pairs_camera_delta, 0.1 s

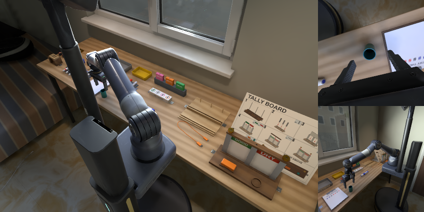R -391 -134 1456, 3 70 71, -79 -42 45, 85. Base. Camera 1792, -4 -71 -71

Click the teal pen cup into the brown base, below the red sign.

position x=+0 y=+2 z=+2 grip=-29 | base forward=+0 left=+0 turn_left=+0.0
